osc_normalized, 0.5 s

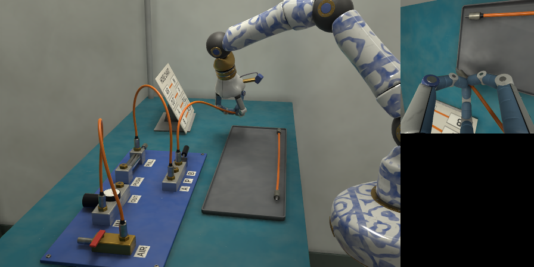R 485 -380 74, -19 -39 -90, 40 81 -43, 2, tips 0 -7 130, 9 3 134, -10 4 133. Base. Camera 385 995 497, 15 -93 -34, -99 -15 0

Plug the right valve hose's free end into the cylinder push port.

[-0.005, 0.054, 0.008, 0.028, -0.040, -0.045, 1.00, 0.000, 0.000, 0.000, 0.000, 0.000, 0.000, 0.000, 0.000, 0.000, 0.000, 0.000, 0.000]
